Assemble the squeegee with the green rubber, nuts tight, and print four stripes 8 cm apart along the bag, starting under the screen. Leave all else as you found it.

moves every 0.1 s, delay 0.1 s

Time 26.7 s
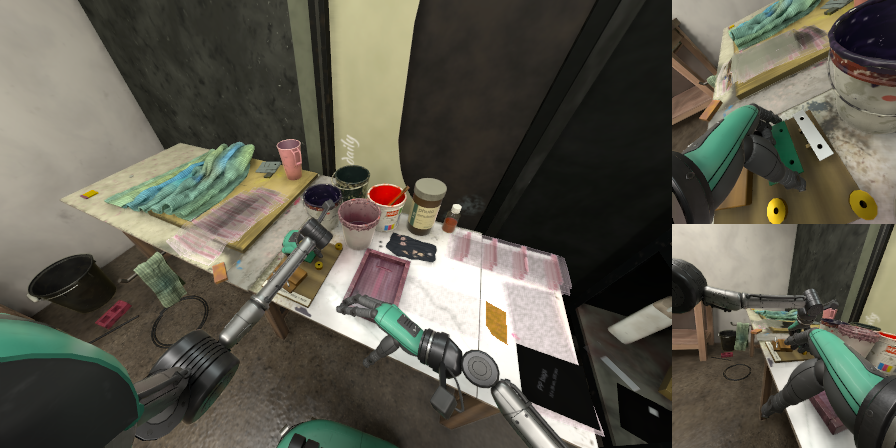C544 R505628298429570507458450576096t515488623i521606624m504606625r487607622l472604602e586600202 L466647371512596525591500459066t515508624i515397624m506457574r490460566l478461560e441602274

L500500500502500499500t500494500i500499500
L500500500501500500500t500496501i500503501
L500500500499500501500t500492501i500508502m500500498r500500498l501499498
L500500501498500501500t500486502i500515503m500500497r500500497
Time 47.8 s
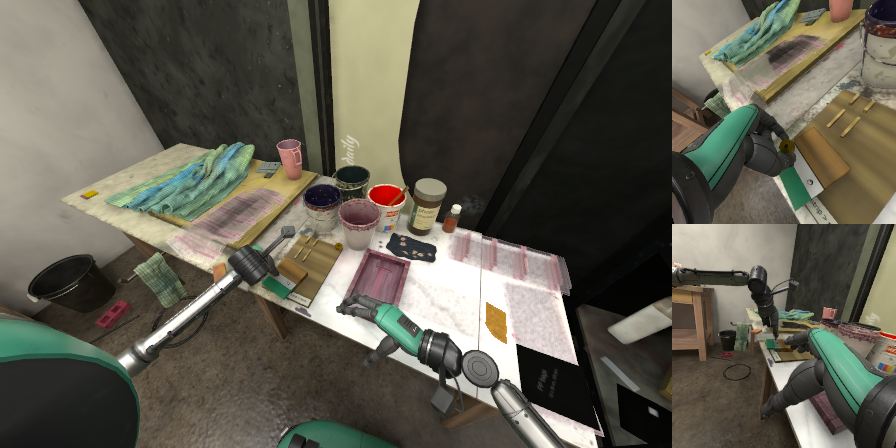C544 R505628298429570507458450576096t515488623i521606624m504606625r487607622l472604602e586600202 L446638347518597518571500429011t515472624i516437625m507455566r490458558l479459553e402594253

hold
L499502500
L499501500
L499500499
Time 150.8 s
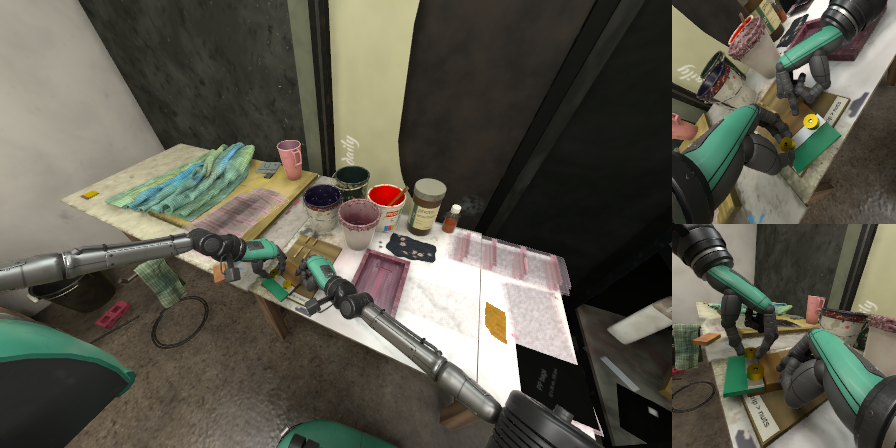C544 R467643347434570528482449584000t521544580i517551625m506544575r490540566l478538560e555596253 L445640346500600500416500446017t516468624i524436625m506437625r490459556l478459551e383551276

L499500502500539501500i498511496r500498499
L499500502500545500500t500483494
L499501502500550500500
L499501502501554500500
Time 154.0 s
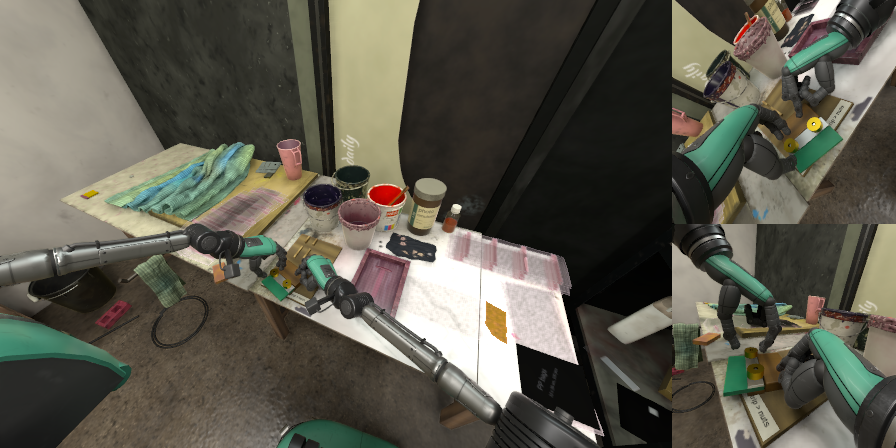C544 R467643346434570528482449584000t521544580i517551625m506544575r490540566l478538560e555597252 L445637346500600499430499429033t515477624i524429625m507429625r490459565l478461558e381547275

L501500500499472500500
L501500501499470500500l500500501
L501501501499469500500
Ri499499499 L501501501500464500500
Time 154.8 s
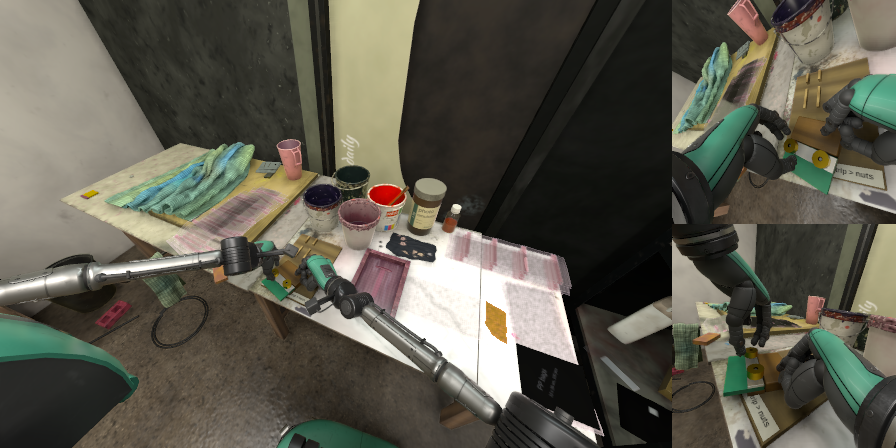C544 R467643346434570528482449584000t521544580i517551625m506544575r490540566l478538560e555597252 L446637347501600500536500407033t515477624i524428625m507429625r490459566l479461560e387559280

L500505502499443501500
L501506501498453501500e534529520
L501504500498474501500
hold
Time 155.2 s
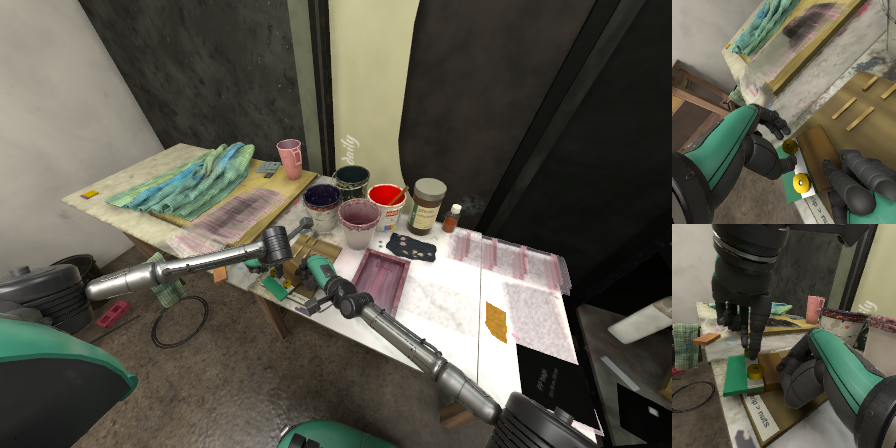C544 R467643346434569528482449584000t521544580i517550625m506544575r490540566l478538560e555596252 L446638346500600500584500446033t515477624i524428625m507429625r490459566l479461560e399570286

hold
Ri499500499
L500502501t500496500i500504500m500505500
L500504501500499499500t500491500i500510500m500510500
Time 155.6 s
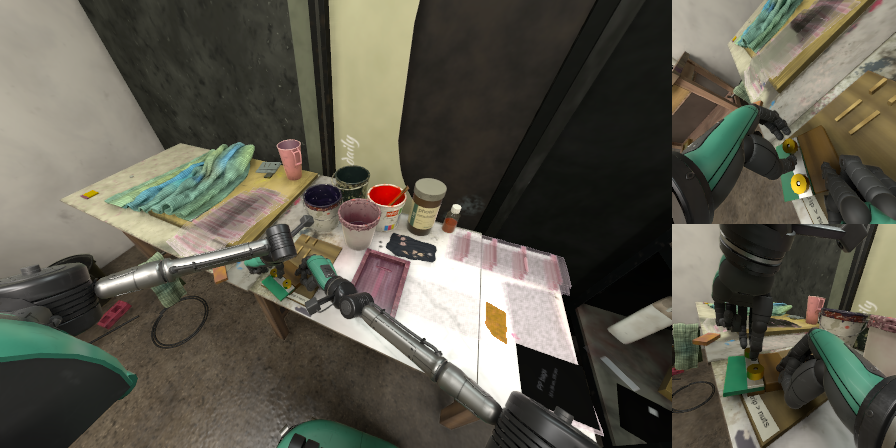C544 R467643347434570528482449584000t521544580i517551625m506544575r490540566l478538560e555596252 L446638347500600500584500446032t515477624i524429625m507430625r490459566l479461560e399571287

L499505501t501497500i499501500m500501500
L499503501500503500500t500501500i499500500m500501500
L500502500500515500500t500502500i500503500m500503500
L500501499500535500500t500495499i500504499m500504499
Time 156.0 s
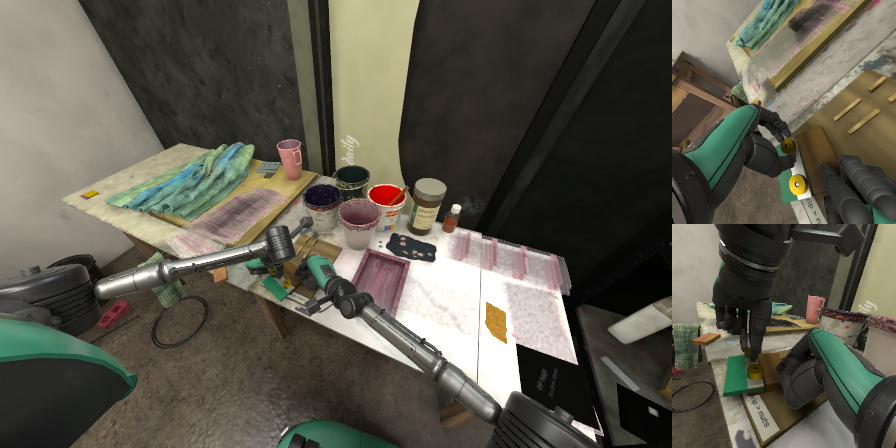C544 R467643346434569528482449584000t521544580i517551625m506544575r490540566l478538560e555596252 L446640347500600500580500440025t515474624i523433625m507434625r490459566l479461560e398570286

L500501499501549500500t501486497i499507499m499507498r500500498l500500498
L500500499501555500500t502479494i499509497m499509496r500500497l501500497
L500500499501557500500
L500500499501557499500t501481494i499511497m500509496r500500497l501499497
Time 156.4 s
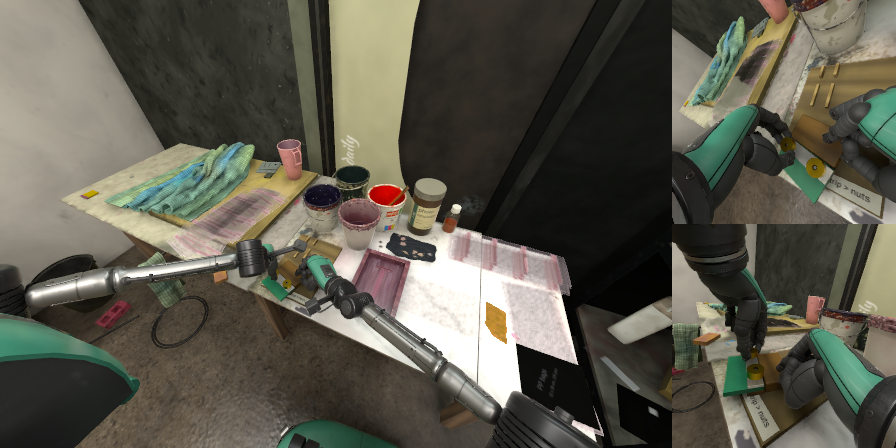C544 R467643347434570528482449584000t521544580i517551625m506544575r490540566l478538560e555596252 L446640347499600499518499402017t516468623i524436625m506438624r490459563l479460557e386558278

L500499499501552499500i498511497m500510496r500500497
L500499499501541499500i498512497l500500498
L500499500501533499500i498512496r500500497l500500498
Ri499501500 L500500500501529499500
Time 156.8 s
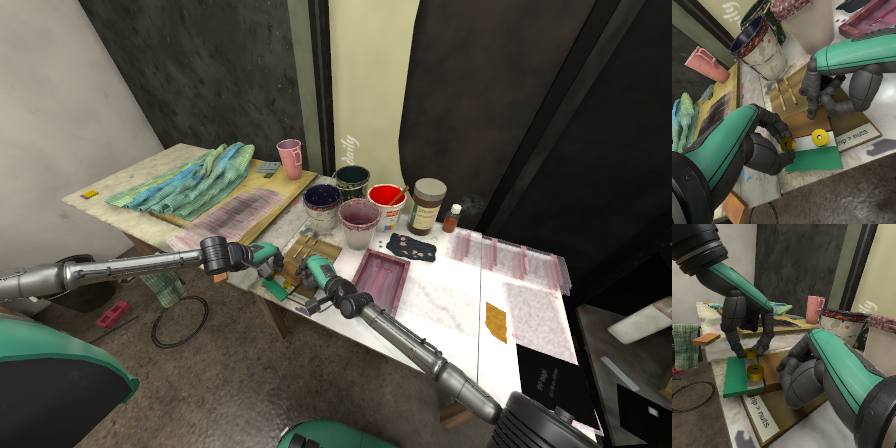C544 R467643346434570528482449584000t521544580i517550625m506544575r490540566l478538560e555596252 L445640346499600499461499408016t516468623i524436625m506437625r490459561l479460555e382551274

L500500501501528499500r500499497l500499498
L499500501501526500500
L499500502501525500500
Ri499501500 L499500502500525500500r499499498l500499498
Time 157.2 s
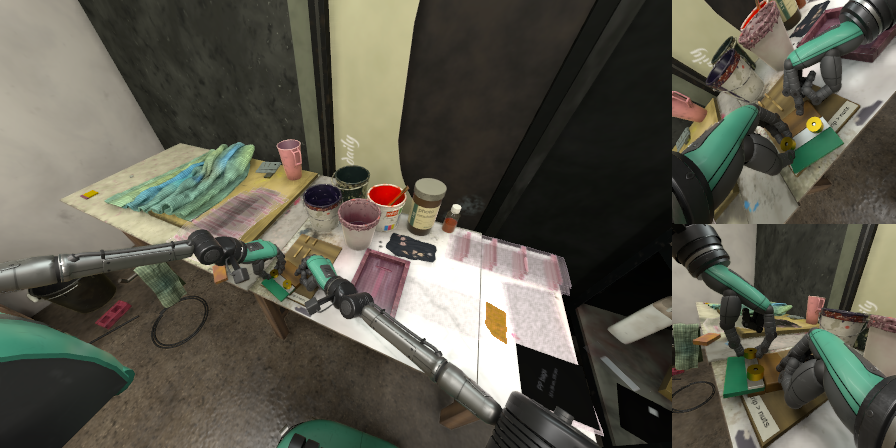C544 R467643346434569528482449584000t521544580i517550625m506544575r490540566l478538560e555596252 L445640346500600500426500433016t516468623i524436625m506437625r490459558l479459552e382549275

Ri499501500 L499500502500527500500e505503508
L498500502500533500500
L498500502500540500500
L499501502500546500500
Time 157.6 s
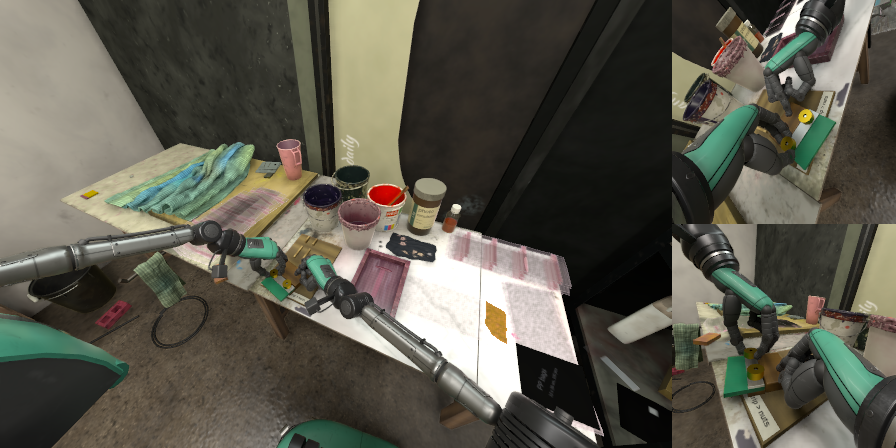C544 R467643346434570528482449584000t521544580i517551625m506544575r490540566l478538560e555597252 L445640346500600500403500474016t516467623i524435625m506437625r490458556l478458551e385553280

L499501502501551500500t499483494i498513496r500499500
L498501502501555500500
L498501502500557501500e539516534
L498501503500557502500
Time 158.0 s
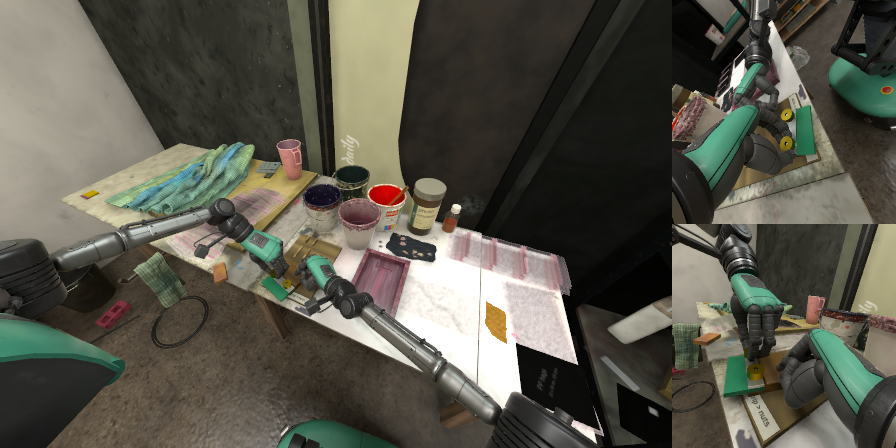C544 R467643346434570528482449584000t521544580i517551625m506544575r490540566l478538560e555597252 L446640347501600500412501548016t515467623i524435625m506437625r490457556l478458551e398561291

L498501503501557502500e542505531
L498501502500557501500
L498501502500557502500e536497523
L498501502500544502500
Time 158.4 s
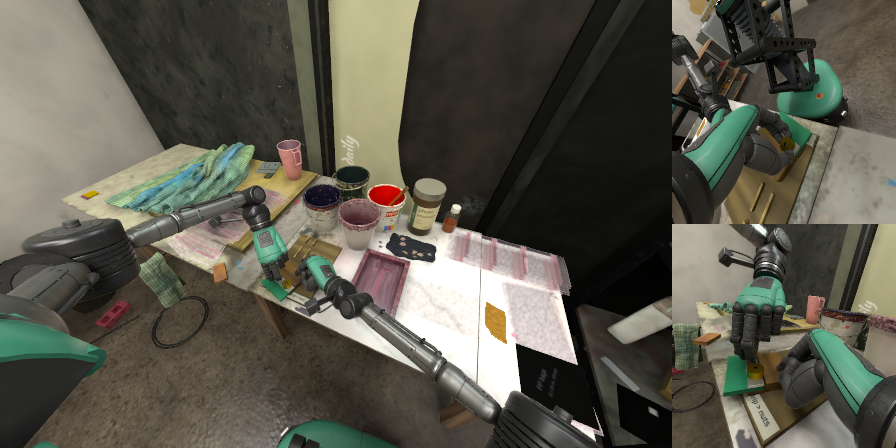C544 R467643346434570528482449584000t521544580i517551625m506544575r490540566l478538560e555596252 L446640347501600500475500597016t513467623i524436625m506436625r490457556l478458551e413562303

L498501502500523501500
hold
Lt504483494m500512495
hold
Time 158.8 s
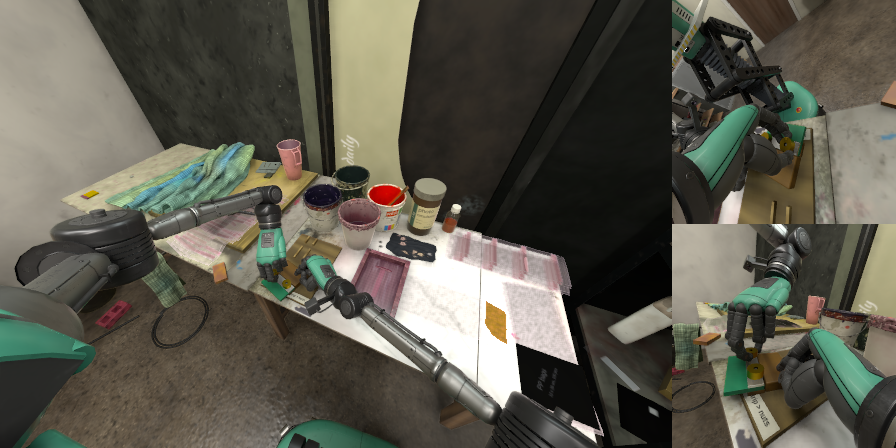C544 R467643346434570528482449584000t521544580i517551625m506544575r490540566l478538560e555597252 L446640347501600500495500600016t513468623i524437625m506436625r490457556l478458551e416561304

L498501502500500501500t502491498i499506499m500506498
L497500502500501501500t499500500i500500501m499500500
L497498502500489501500t500501500i500499500m500499500
L497494502500467501500t500501500i500499500m500499500
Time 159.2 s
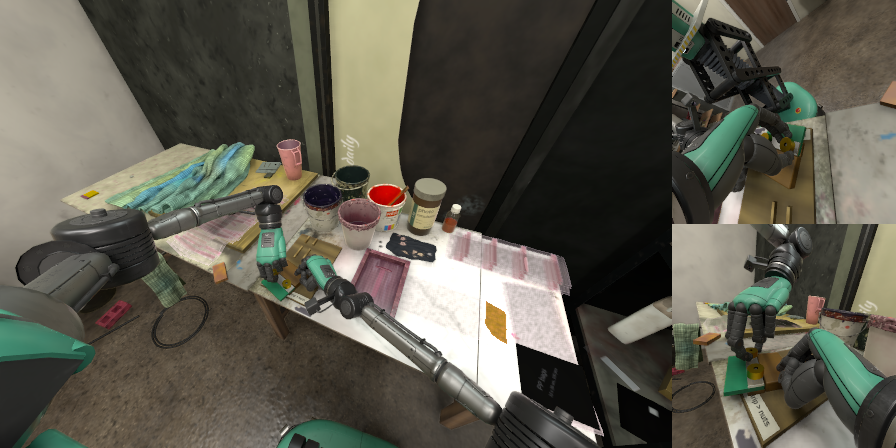C544 R467643346434569528482449584000t521544580i517551625m506544575r490540566l478538560e555597252 L446639347501600500490500600019t512469624i524435626m506434626r490457556l478458551e415561304

L498492501499450500500t501502500i500498499m500499500e469496484
L498493501499443499500t500503500i500498499m500499499e462494478
L499496500499442499500t501507501i500494500m500496499r500500503l500501503e459492473
L500498500499442499500i500495500m500496499r500501504
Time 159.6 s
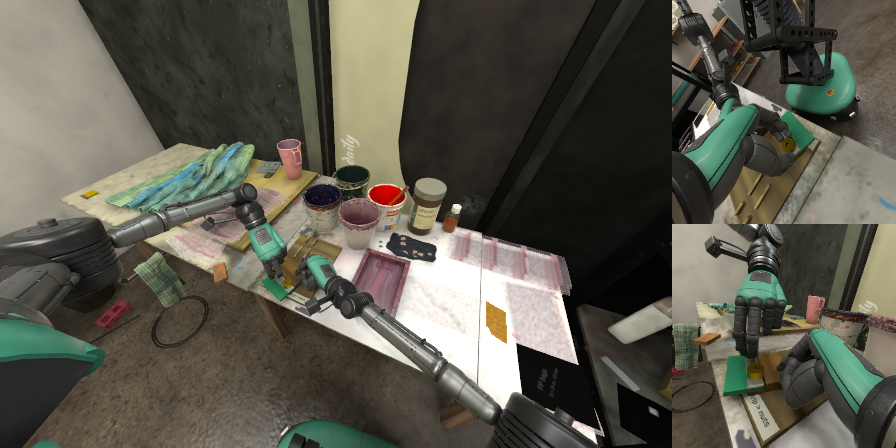C544 R467643346434570528482449584000t521544580i517551625m506544575r490540566l478538560e555597252 L445637347499600500425499566026t513472624i524432625m506431625r490457557l478458551e401559295

L500499499499442499500t502505500r500503505l501502506
L500498499499442498500m500499500r500502505l500501503
L501499499499445498500r500500504l500500503
L501499499499451498500r500499503l500500502
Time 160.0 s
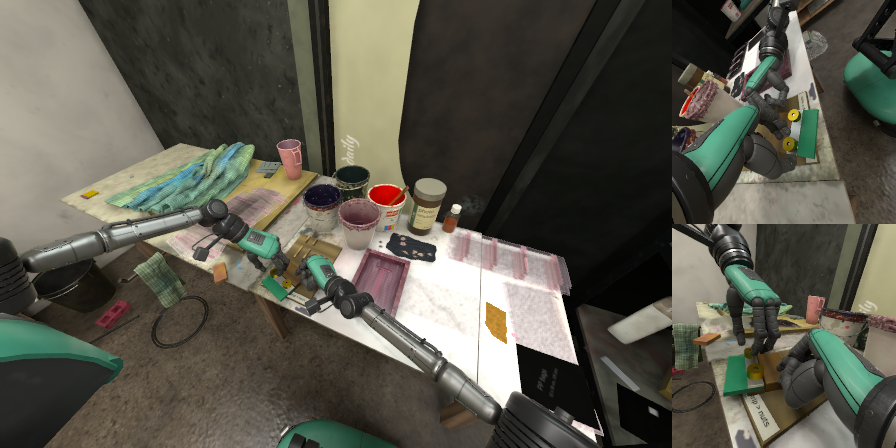C544 R467643346434570528482449584000t521544580i517551625m506544575r490540566l478538560e555596252 L445637347499600500400499491034t515477624i524429625m506428625r490460563l478460556e387553282

L501500499499456499500r500500502
L502499500500463499500r500500502
Ri499500499 L502499500500469499500l501500501
L502499500499473499500r500500501
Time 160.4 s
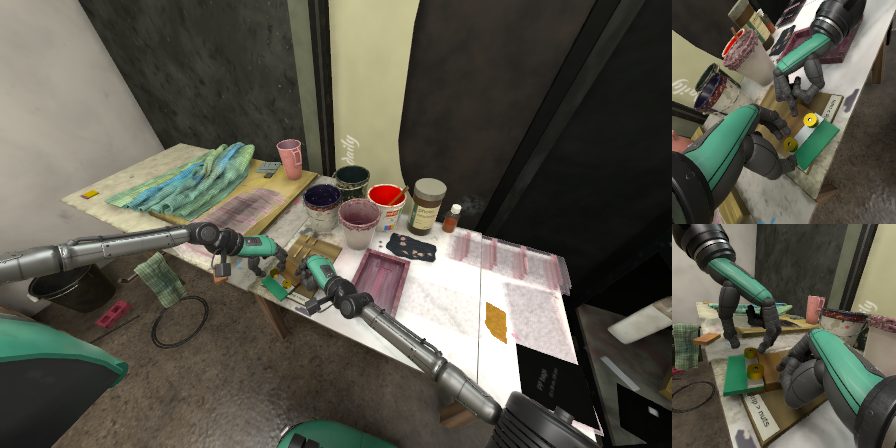C544 R467643346434570528482449584000t521544580i517551625m506544575r490540566l478538560e555596252 L445637346499600500420499440034t515477624i524429625m506428625r490459565l478460558e382548276

L502500499499474499500
L501501499499473499500l500501501
L501501500499472499500
L501500501499470500500
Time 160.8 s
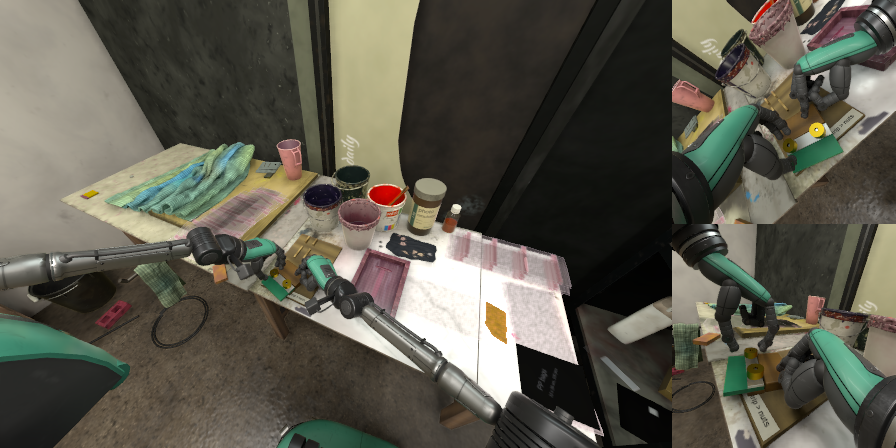C544 R467643346434570528482449584000t521544580i517551625m506544575r490540566l478538560e555596252 L445637346500600499449499414034t515477624i524429625m506428625r490459566l479461559e381547274

Ri500500499 L501500501499469500500
L500500502500462500500e505516503
L500501502499452500500
L501501502499445500500
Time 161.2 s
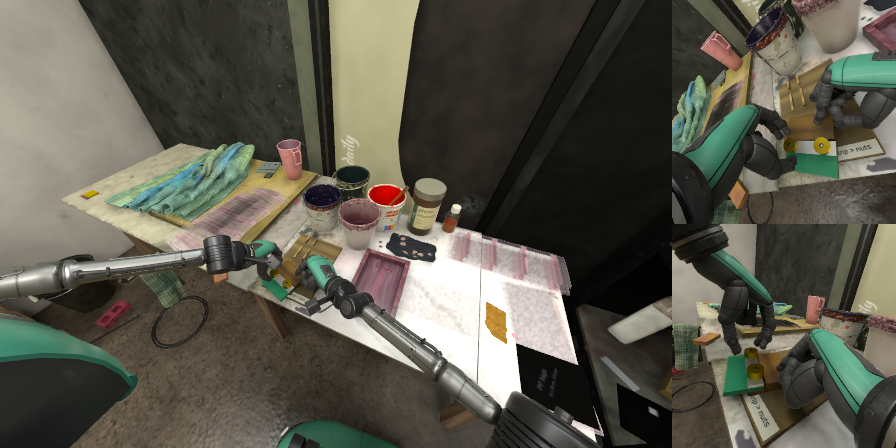C544 R467643347434570528482449584000t521544580i517551625m506544575r490540566l478538560e555596252 L446637346501600499501499400034t515477624i524429625m506428625r490459566l478461559e383553276

L501501503499443500500
Ri499500499 L500504502498443501500e533538523
L500506502498443501500e538536524
L501504502499459501500
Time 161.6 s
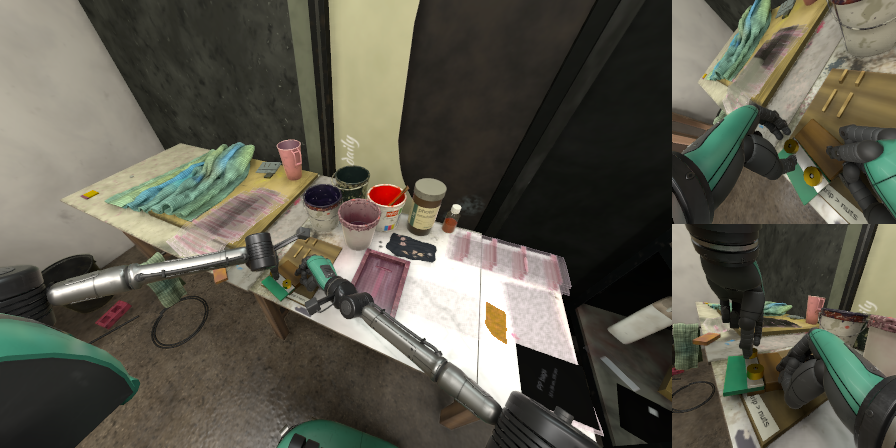C544 R467643347434570528482449584000t521544580i517551625m506544575r490540566l478538560e555596252 L446638347501600500574500433034t515477624i524429625m506428625r490459566l478461559e395568284

L501503501499481501500
hold
hold
L500503500499499500500m500501500
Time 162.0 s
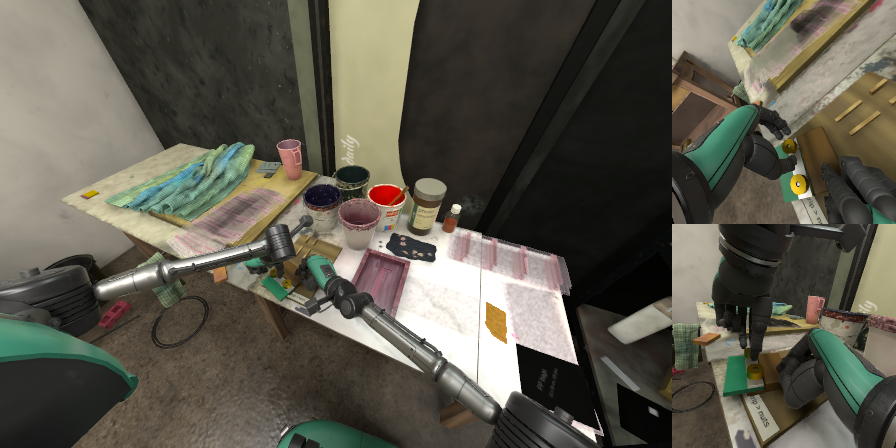C544 R467643346434570528482449584000t521544580i517551625m506544575r490540566l478538560e555597252 L446638347500600500584500446034t515477624i524429625m506428625r490459566l478461559e399571286

L501505500t500495500i500506500m500506500
L500504500499502500500t500493500i500508500m500508500
L500502501500509500500t501495500i499502500m500502500
L500501500501527500500t500501500i499500500m500501500
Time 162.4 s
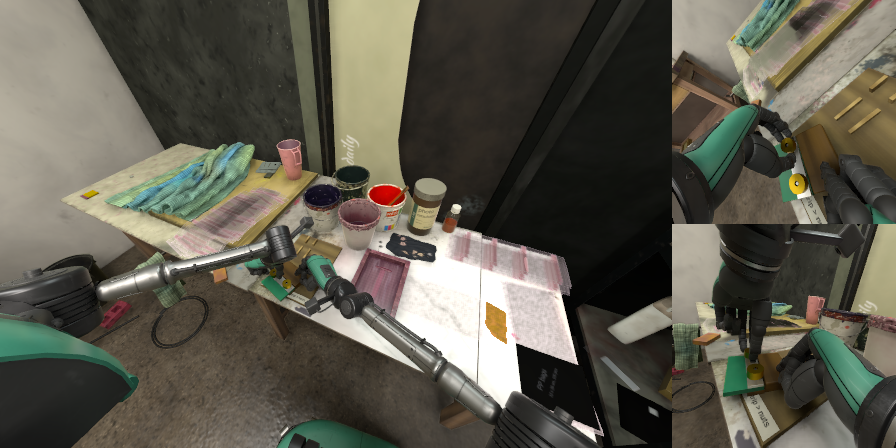C544 R467643346434570528482449584000t521544580i517551625m506544575r490540566l478538560e555596252 L446640346500600499582500443022t515472624i524435625m506434625r490459566l478461559e399571286

L500501499501545500500t500498500i500504500m500504500
L499500499501554500500i500504500m500505500
L499500499501556500500i500504500
L500500498500557499500t500501500i500501500m500501500
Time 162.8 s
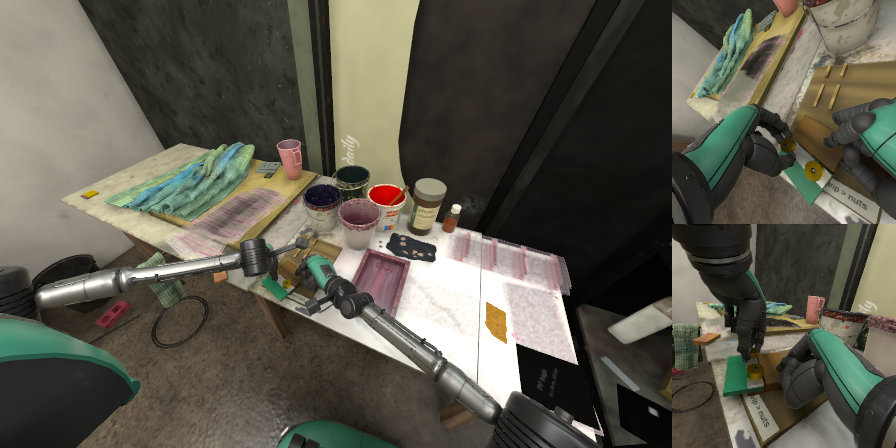C544 R467643347434570528482449584000t521544580i517551625m506544575r490540566l478538560e555596252 L446640347499600500525500403020t515471624i524435626m506437626r490459566l478461559e387559278

L501500498500555499500t500493498i499505498m500504498r500500499l500500499
L501500499501546499500t501484495i499510497m500509496r500500497l501500497
L500500499501535499500t502479493i498513496m500511495
L500500500501530499500r500500497
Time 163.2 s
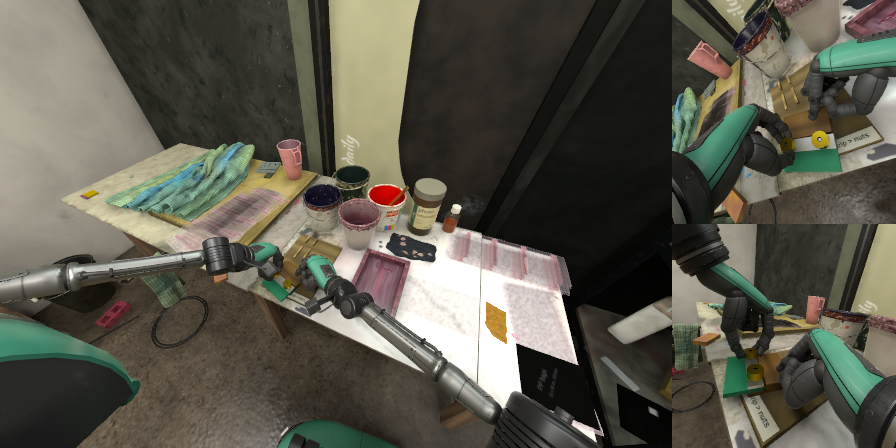C544 R467643346434570528482449584000t521544580i517550625m506544575r490540566l478538560e555596252 L445640346499600499460499408017t515468623i524436625m506437625r490459563l479461557e382551274

Ri499501500 L500500500501529499500m500511495r500500497l501499497
L499500501501527499500
Ri499502500 L499500502500526500500r500500497
Ri499502500 L499500502500526500500t502482494r500499497l500500498
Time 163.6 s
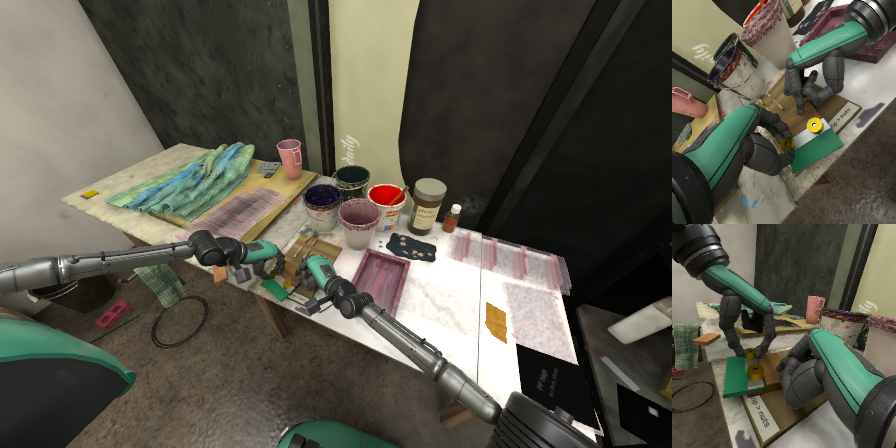C544 R467643346434570528482449584000t521544580i517550625m506544575r490540566l478538560e555596252 L445640346500600499428499431016t515468623i524436625m507437625r490460560l479460554e382549275

L499500501501527500500e505502508
L499500501501532500500
L499500502501538500500r500499498l500499498
L499501502500544500500
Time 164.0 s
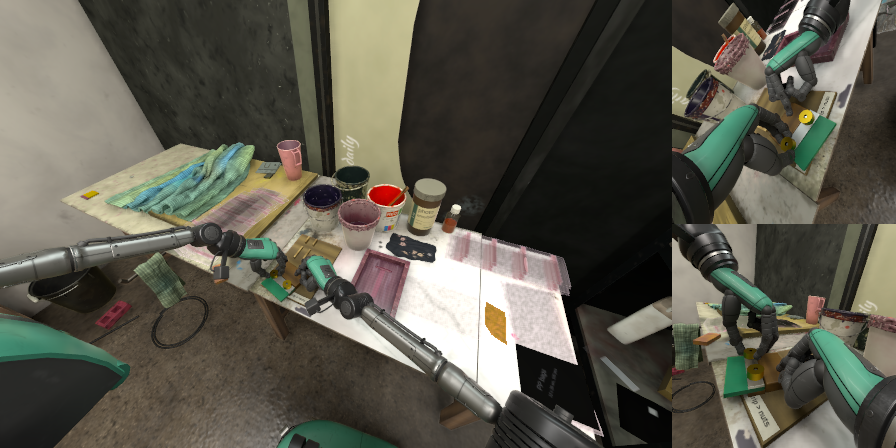C544 R467643346434570528482449584000t521544580i517550625m506544575r490540566l478538560e555596253 L445640346500600500405500470016t516468623i524436625m507437625r490459558l479460552e385553279

L498501502500550501500
L498501502501554501500m499511496r499499499l500499499
L498501502501556501500
L498501502501557501500e540512534
